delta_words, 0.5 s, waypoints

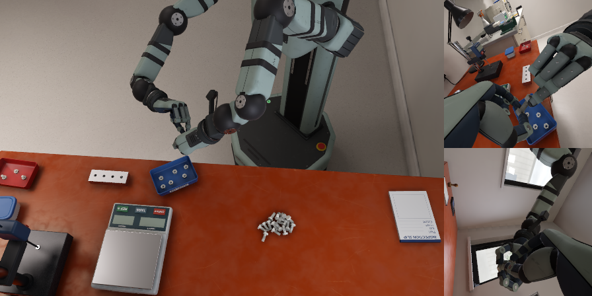R -153 823 553, 33 36 -87, 67 -74 -5, 0, tips 13 31 104, 14 49 105, 5 38 53, -8 36 47. L -145 845 523, -13 93 34, 92 -2 39, 3, tips 16 -28 90, 16 -48 91, 5 -38 53, -9 -36 47. Camera 1006, -5 86 51, 100 6 0

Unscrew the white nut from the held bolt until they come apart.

R left 2 down 1 tipnear 10 ccw 11 tipleft 28t501507498i501493498m500500500r500500500 L up 1 close 3t500493497i500506497m500500500r500501500
